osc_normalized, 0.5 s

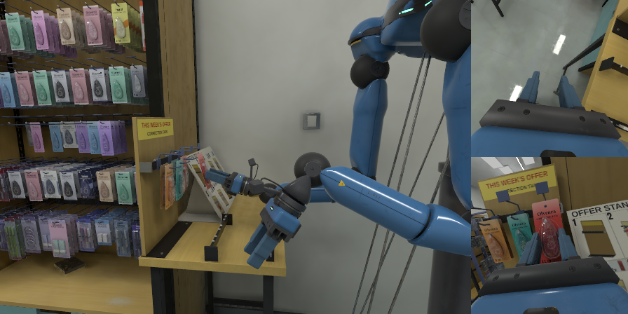R 616 -180 214, 95 -3 30, -3 -100 0, 36. L 430 195 117, 55 14 -82, 24 -97 0, 40. Base. Camera 384 719 410, 15 -98 -14, -99 -15 -2

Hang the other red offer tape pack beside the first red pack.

[0.053, 0.000, -0.031, -0.016, -0.017, -0.009, 0.99, 0.000, 0.000, 0.000, 0.000, 0.000, 0.000, 0.15, 0.000, 0.000, 0.000]
